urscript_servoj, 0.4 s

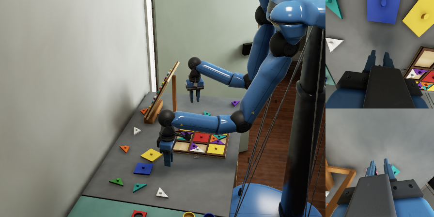R joints 12 2 109 0 -111 65, 431 -291 865, 0 0 -100, -97 -23 0, 25. L joints 9 19 86 0 -105 -20, 540 290 859, 0 -1 -100, -19 -98 1, 25. Torso joints 706. Base. Camera 408 1610 1858, 10 -87 -48, -100 -9 -4
servoj([0.2102, 0.0329, 1.9034, -0.0020, -1.9349, 1.1258]) # right
rq_move(186) # right
servoj([0.1647, 0.3235, 1.5006, 0.0082, -1.8276, -0.3548]) # left
rq_move(186) # left
set_torso([0.706])
set_base([0.000, 0.000, 0.0000])

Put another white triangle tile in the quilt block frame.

servoj([0.3670, 0.4783, 1.2621, -0.0047, -1.7377, -0.2891]) # left
set_base([0.000, 0.000, 0.0004])
